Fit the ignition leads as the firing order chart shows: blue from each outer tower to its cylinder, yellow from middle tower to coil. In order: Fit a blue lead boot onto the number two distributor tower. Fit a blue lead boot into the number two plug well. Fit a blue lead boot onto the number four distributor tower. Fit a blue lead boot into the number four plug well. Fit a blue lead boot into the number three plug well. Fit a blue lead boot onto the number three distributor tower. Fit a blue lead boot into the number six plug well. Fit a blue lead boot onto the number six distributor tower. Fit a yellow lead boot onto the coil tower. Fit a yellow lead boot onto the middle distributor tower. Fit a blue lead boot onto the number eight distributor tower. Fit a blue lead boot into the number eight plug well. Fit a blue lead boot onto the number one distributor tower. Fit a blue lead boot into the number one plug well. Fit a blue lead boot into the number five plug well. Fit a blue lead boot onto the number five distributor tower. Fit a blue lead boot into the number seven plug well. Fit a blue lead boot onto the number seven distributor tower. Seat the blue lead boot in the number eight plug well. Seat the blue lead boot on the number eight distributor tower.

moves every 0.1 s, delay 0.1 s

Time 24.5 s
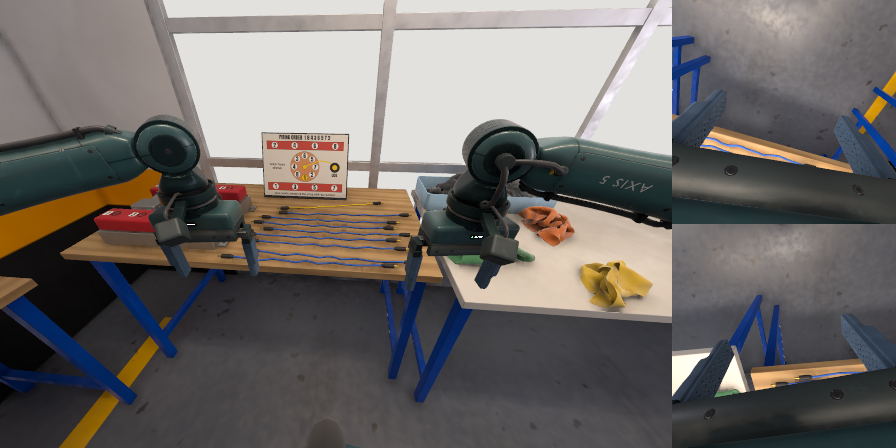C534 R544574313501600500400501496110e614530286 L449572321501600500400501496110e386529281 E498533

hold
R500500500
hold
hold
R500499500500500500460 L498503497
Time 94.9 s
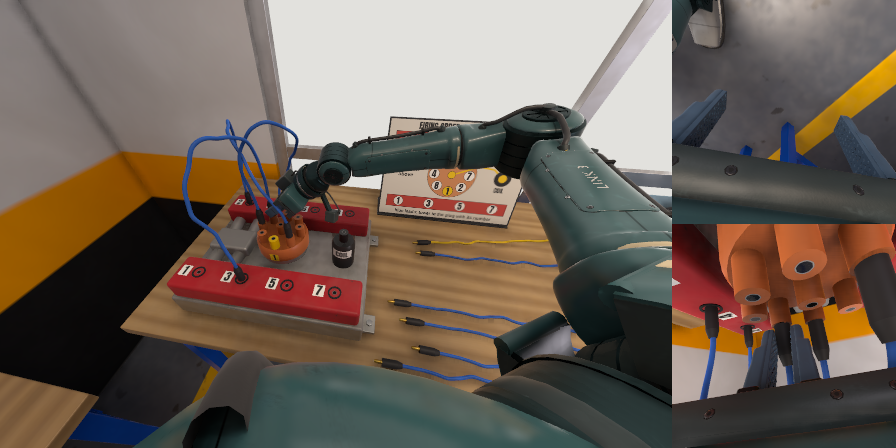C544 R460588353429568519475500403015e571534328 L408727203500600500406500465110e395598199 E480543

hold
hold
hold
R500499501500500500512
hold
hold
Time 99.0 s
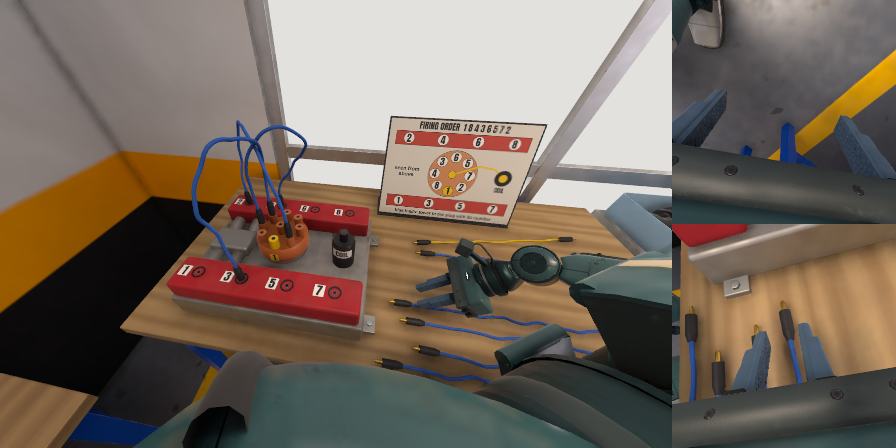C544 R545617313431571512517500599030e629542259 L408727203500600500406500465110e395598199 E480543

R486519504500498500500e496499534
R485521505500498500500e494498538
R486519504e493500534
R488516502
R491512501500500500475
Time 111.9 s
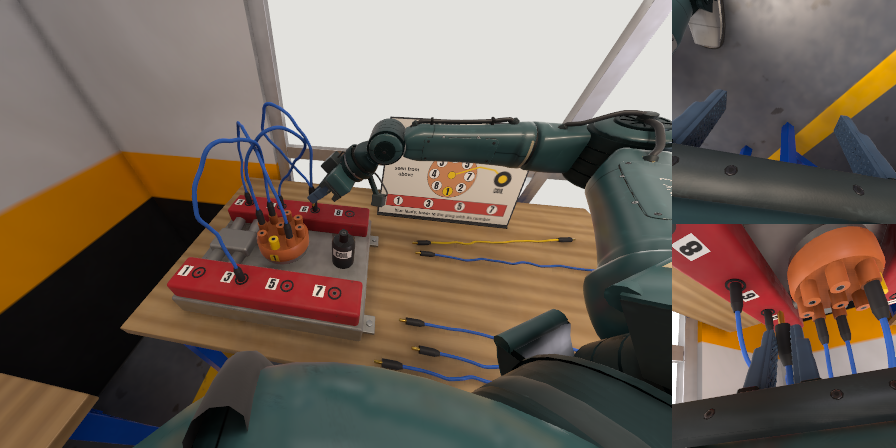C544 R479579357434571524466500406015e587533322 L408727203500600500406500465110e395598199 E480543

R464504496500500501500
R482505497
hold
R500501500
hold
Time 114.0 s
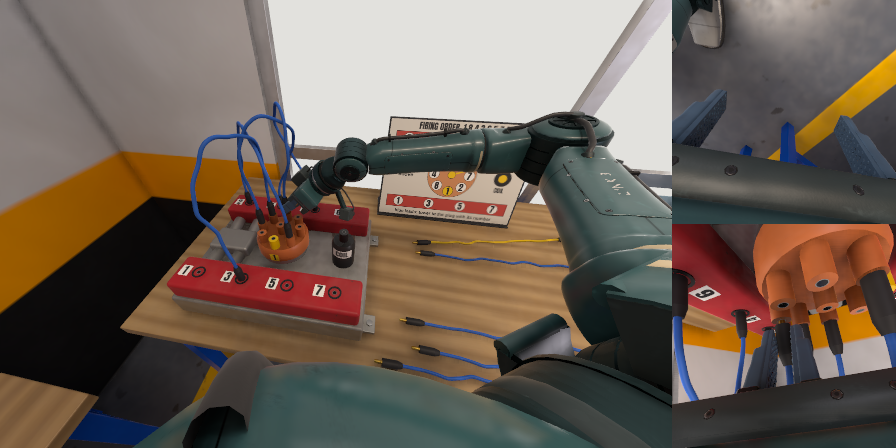C544 R469587355432569525467500406015e579537326 L408727203500600501406500465110e395598199 E480543

R501517500
R501513500
R501507500
R500501500e496492501
R500499500e497494501
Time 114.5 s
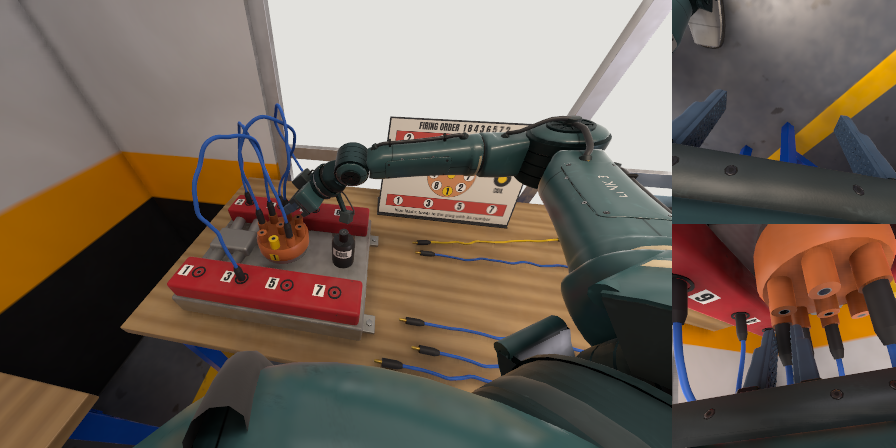C544 R469588355432569524467500406015e579536326 L408727203500600500406500465110e395598199 E480543

Re500497500
hold
hold
hold
hold
R501499500500500500512
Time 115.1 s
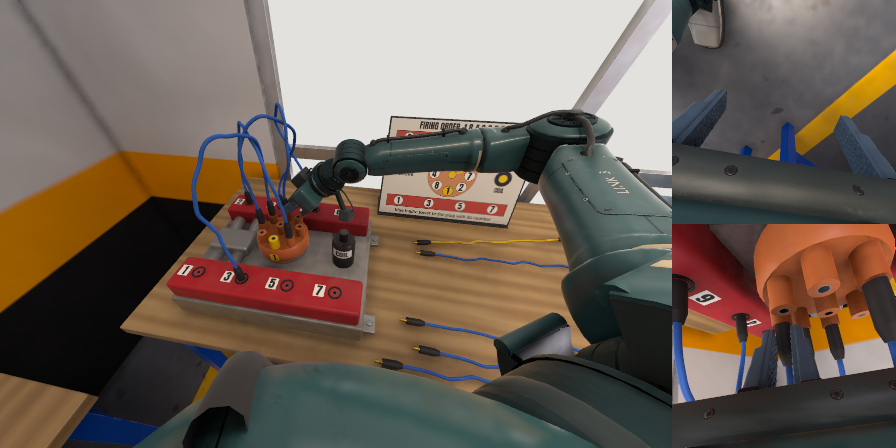C544 R469588355433570524466500406015e578535326 L408727203500600500406500465110e395598199 E480543

hold
hold
hold
R506494498
R516483494
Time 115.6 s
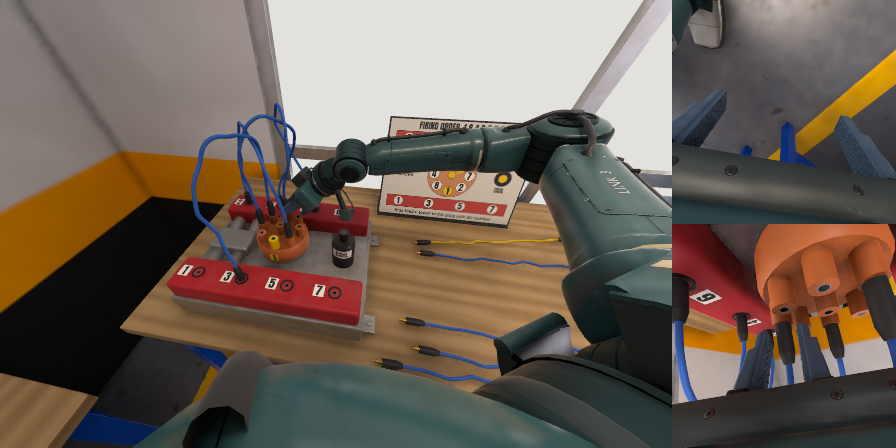C544 R469587355433570524466500406027e579535326 L408727203500600500406500465110e395598199 E480543

R526480493496504501500
R531486496487510502500
R533497501480514503500
R534505506477516504500
R535510509476517504503
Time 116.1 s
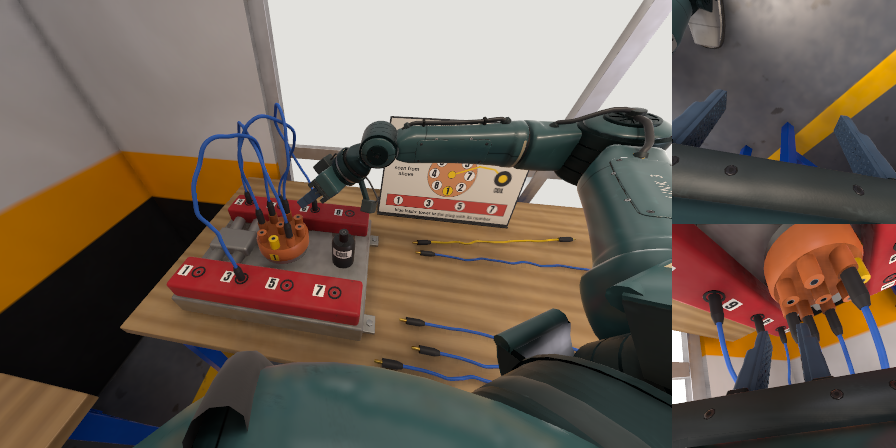C544 R483581353434572521454483413027e591534320 L408727203500600500406500465110e395598199 E480543

R536511511476517503500e519503487
R537512512476518503500
R536512513477518503500
R536513513477518503500
R537513513477518503500
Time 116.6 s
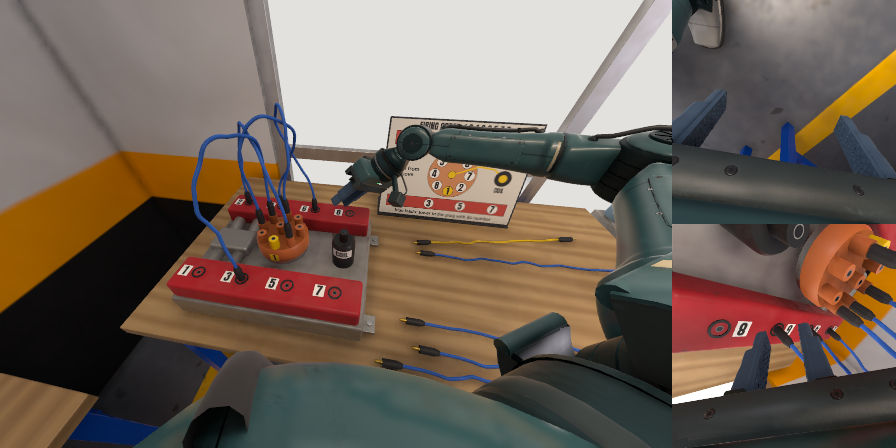C544 R504587360434575508431445454030e603538312 L408727203500600500406500465110e395598199 E480543

R537513513477518502500
R536513513477518502500
R535513512477519503500
R535513511477519503500
R535514510477519502500e503503497
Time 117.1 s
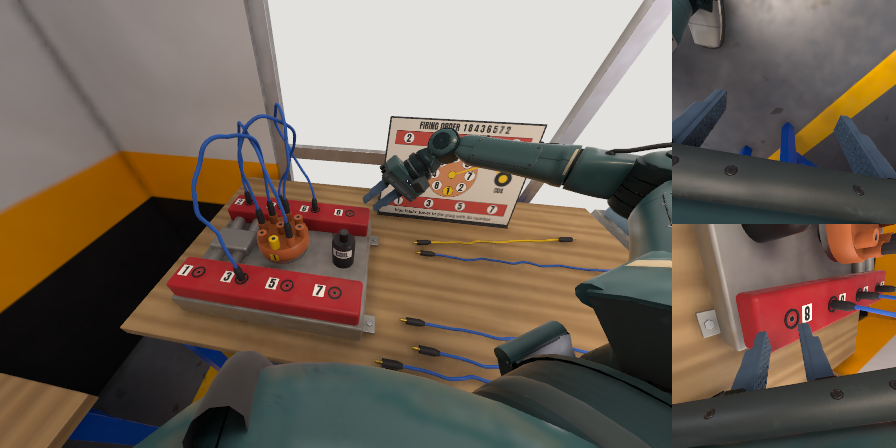C544 R523594366432574499426432503030e606541308 L408727203500600500406500465110e395598199 E480543

R535515508478518502500e503501497
R536515507478519503500
R535515505478519503500
R535517503477519503500
R535518501478519503500
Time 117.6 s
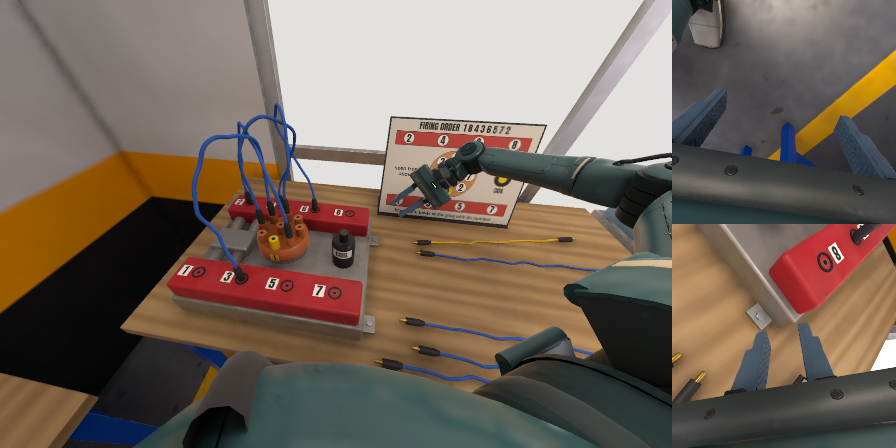C544 R542602371427569494441442556030e608544307 L408727203500600500406500465110e395598199 E480543

R535518499478520502500
R534518497478520502500
R534519494479520503500e506512492
R534520491479520504500e507515490
R532518489480519504500e508514487
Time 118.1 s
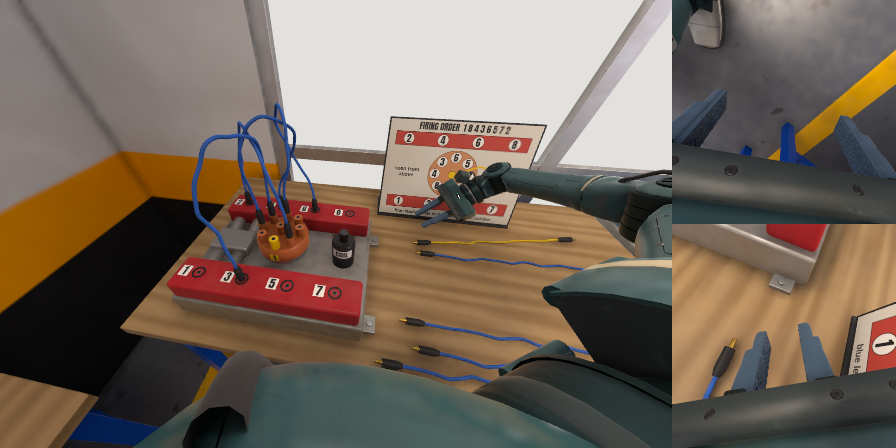C544 R561612370422562495472473592030e611548304 L408727203500600500406500465110e395598199 E480543

R530516488481518503500e508511487
R521511491487512502500e505506491
R509504496494505501500
R501501499
hold
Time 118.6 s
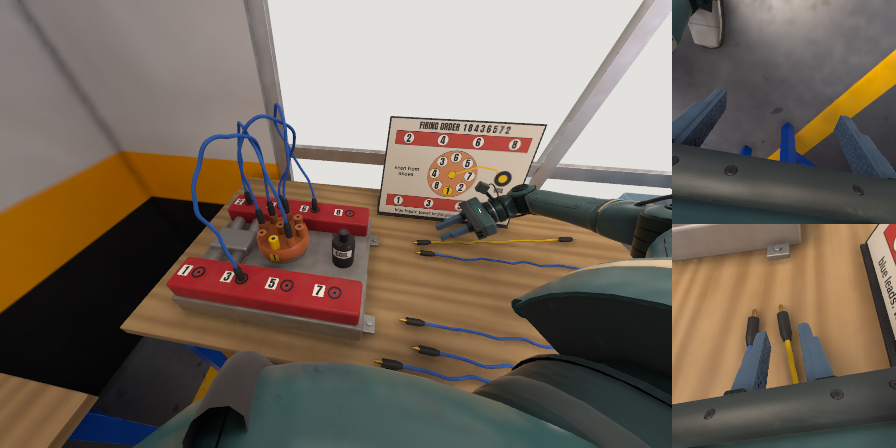C544 R574618365418557499498500600030e613553299 L408727203500600500406500465110e395598199 E480543

hold
R500500500
R498501500500500500495
R491508499500499500500
R484516499500498500500e494512504
R481518499500498500500e494515502
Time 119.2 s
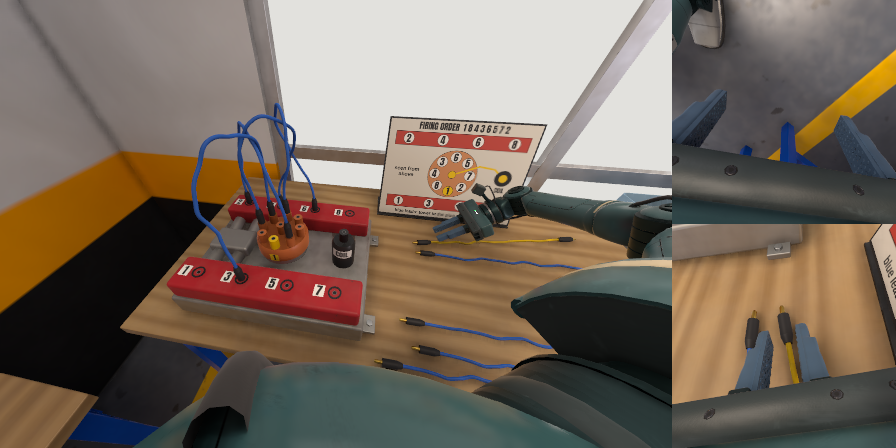C544 R570622365418557497497500600025e612556300 L408727203500600500406500465110e395598199 E480543

R482517499500499500500e495513501
R485514500e495511502
R489510500500500500475e496509502
R494506500e498506500
hold
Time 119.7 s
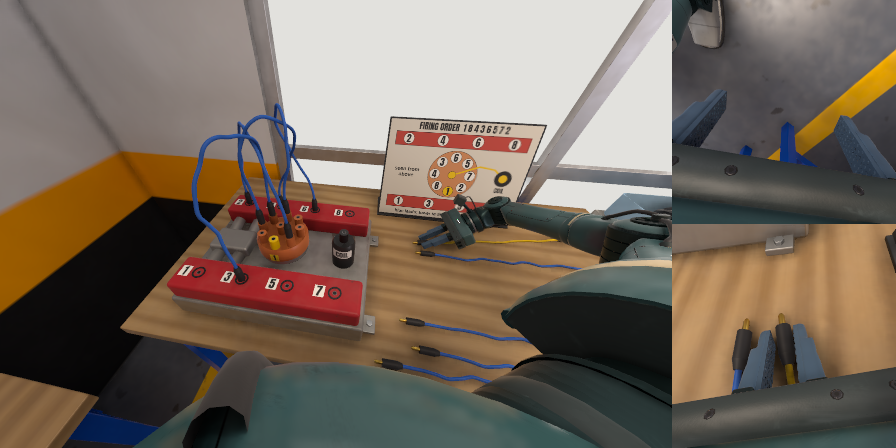C544 R563629365418557497496500600017e610561300 L408727203500600500406500465110e395598199 E480543

R499502500
hold
hold
R492488502502498498500
R484475504504496495500
R473474504508491489500
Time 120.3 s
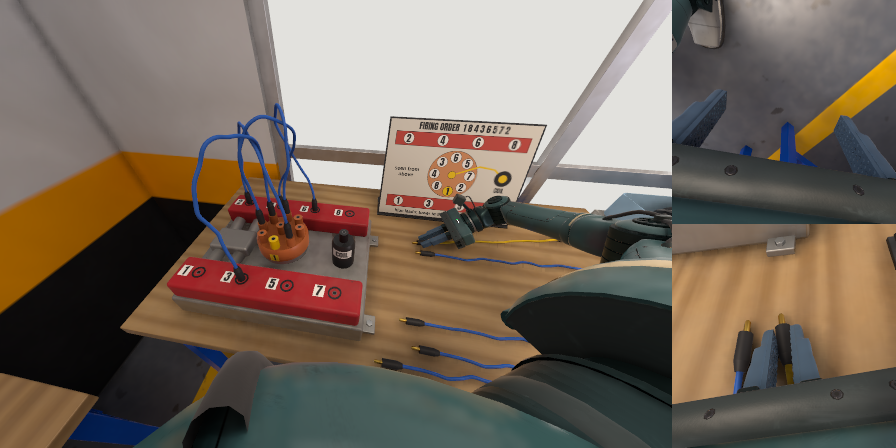C544 R562627365419558496495499600015e610560300 L408727203500600500406500465110e395598199 E480543

R464480502513486483500
R462478497515484480500
R464472491516484479500
R467468485516485479500
R469467481515485479500
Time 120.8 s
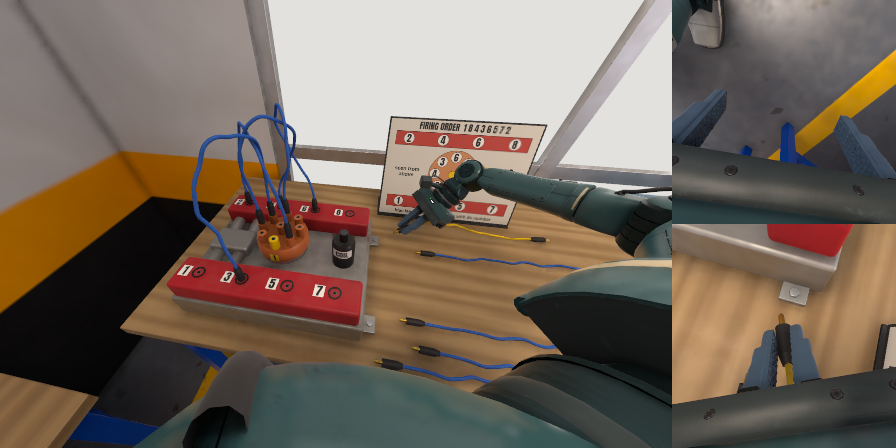C544 R542611363445584497464480591015e612550302 L408727203500600500406500465110e395598199 E480543

R470466479515485479500
R469466478516485479500
R469467477516485479500e479489523
R470469477516485479500
R469472477516486478500
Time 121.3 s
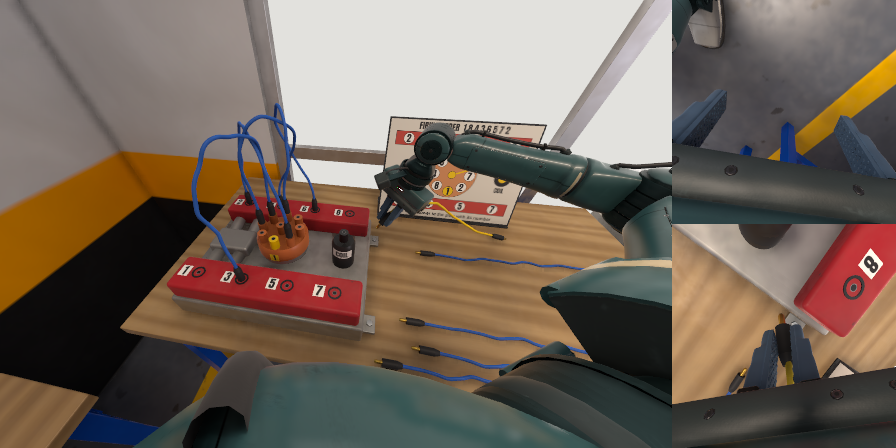C544 R526592351481597516431475568015e603544312 L408727203500600500406500465110e395598199 E480543

R468475477516486478500
R467479478516486478500
R468485479515486478500e441480529
R470493483514487480500e441471521 Le501500500
R474501489513489483500e446471513
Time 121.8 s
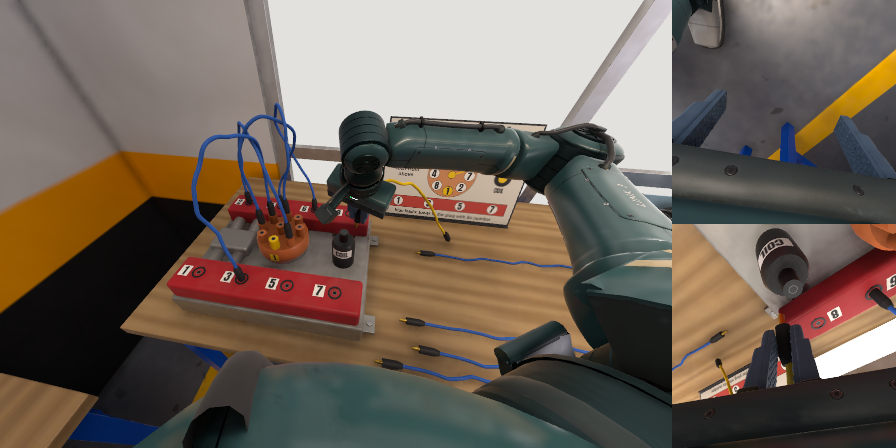C544 R508582339511589545409491541015e573535328 L408728203500600500406500465110e396599199 E480543

R486503495508494490500e467483505
R496500498502498497500
hold
hold
R500501500
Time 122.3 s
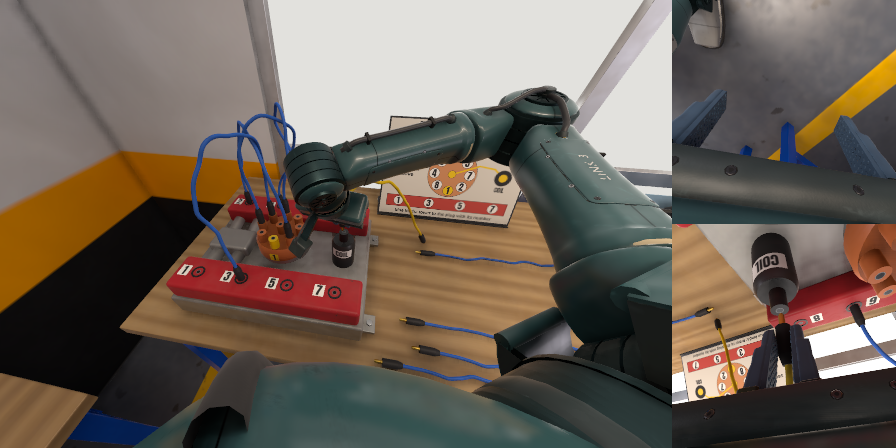C544 R503581337518582554406499533015e565529329 L408727203500600500406500465110e395598199 E480543

hold
hold
R502501503
R503501505e504495499
R502502503e502492499
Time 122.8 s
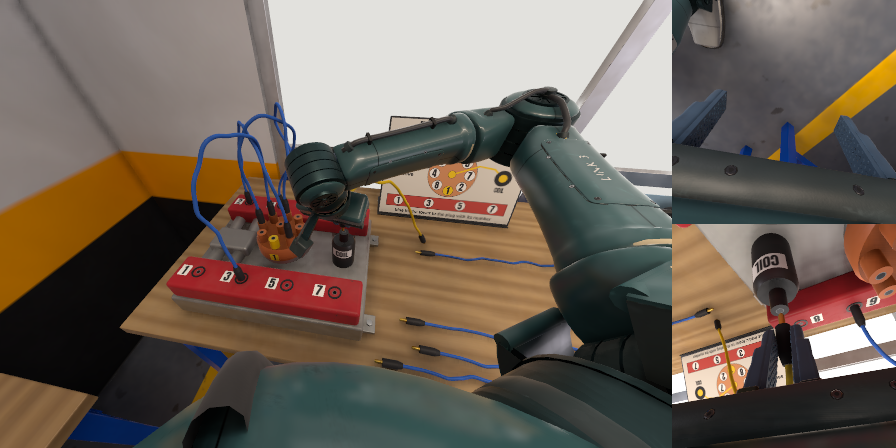C544 R504581338518582554406499533015e566529329 L408727203500600500406500465110e395598199 E480543

R500502501e500492499
R499503500e498492499
R500504500e498493499
R500506500e497494499
R500508500e498498500
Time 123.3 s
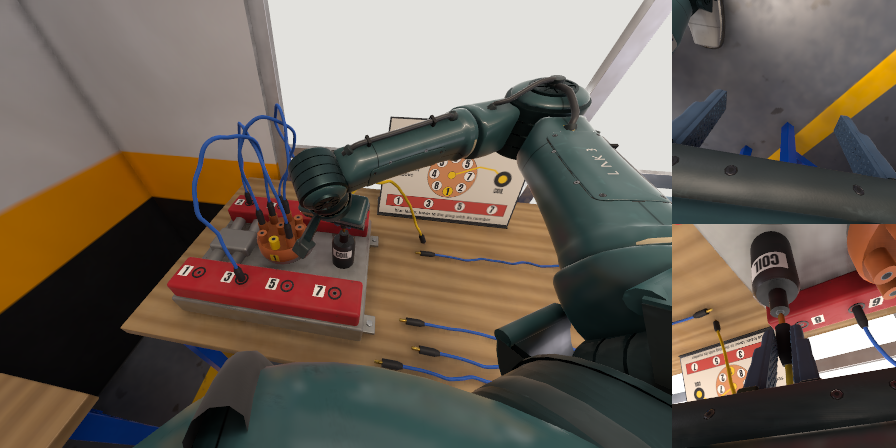C544 R504583338518582554406499533015e566526328 L408727203500600500406500465110e395598199 E480543

R500506500e498499500
hold
hold
R500509500
R500515499
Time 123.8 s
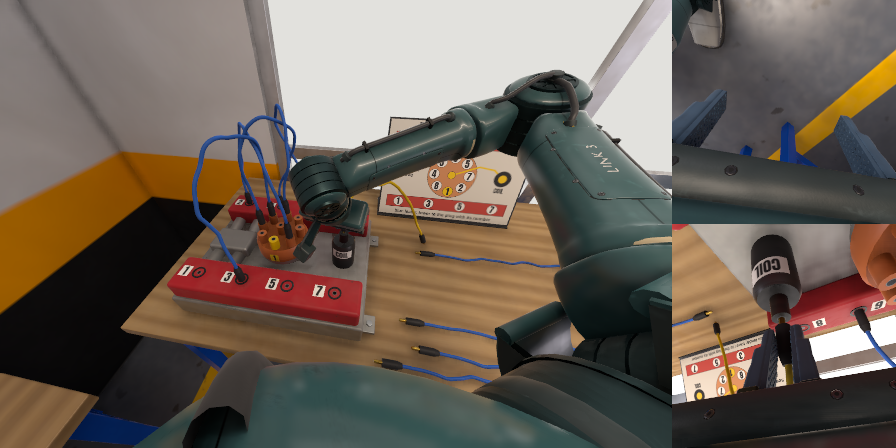C544 R504586338519582555406499533015e565526329 L408727203500600501406500465110e396598199 E480543

R500515499
R500517499
R500514499498500500500
R500513499
R500507500
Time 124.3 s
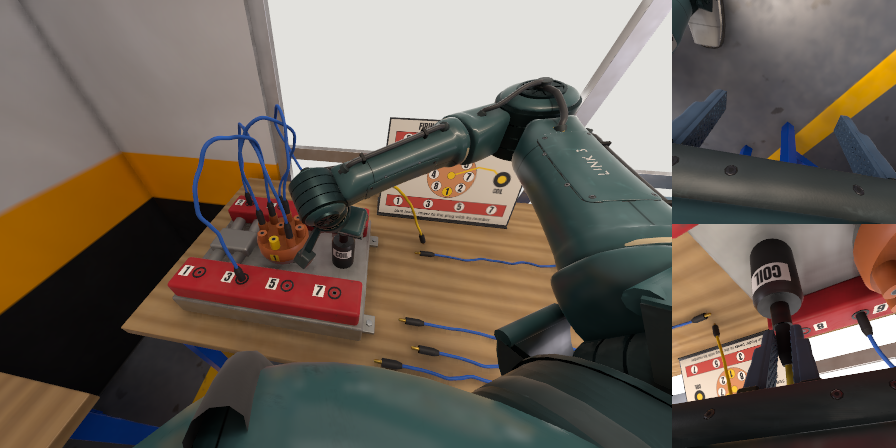C543 R504588339519580557406499533015e564527329 L408728204500600501406500465110e396598200 E480543

R500500500
R500499500
hold
hold
hold
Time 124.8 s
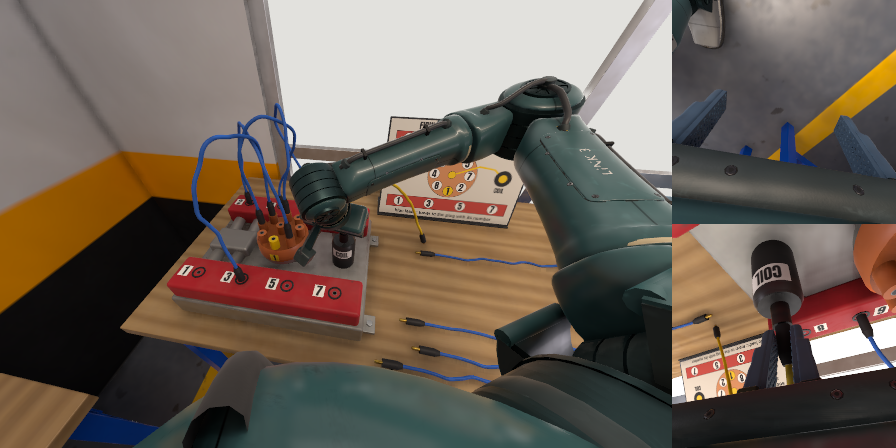C544 R504588338519582555406499533015e565527329 L408727203500600500406500465110e395598199 E480543

hold
hold
R500499500500500500512
hold
hold
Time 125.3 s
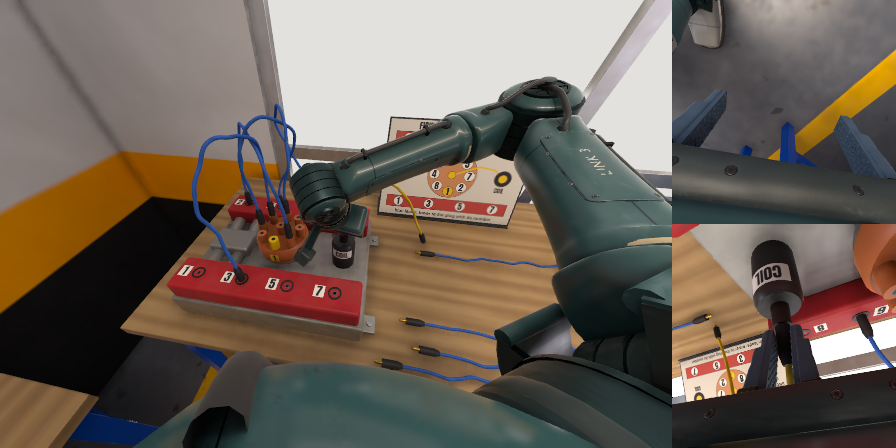C544 R504588338519582554406499533015e565527329 L408727203500600500406500465110e395598199 E480543

hold
R500499499
R497489492
R494476484499499500500e493481497
R493472482496492499500e498470493
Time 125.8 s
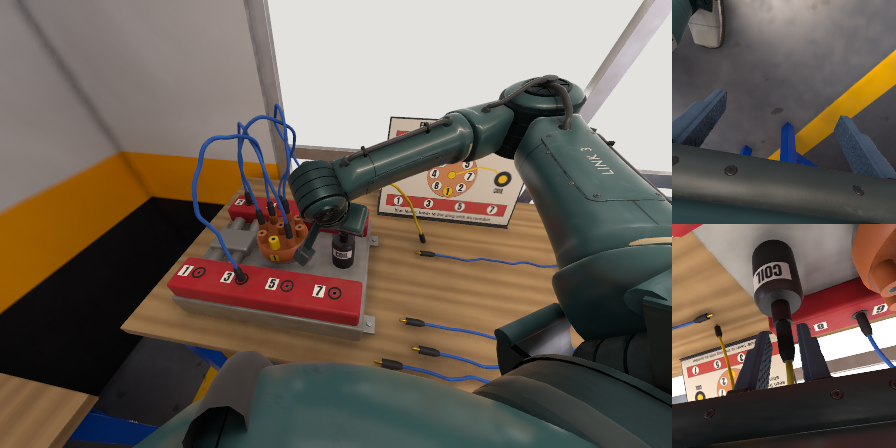C544 R503584336519582554406499533027e563523328 L408727203500600500406500465110e395598199 E480543

R494474485492483498500e510474491
R500483492489477497500
R507492498488473498504
R514499502489472499500
R520506504490472500500
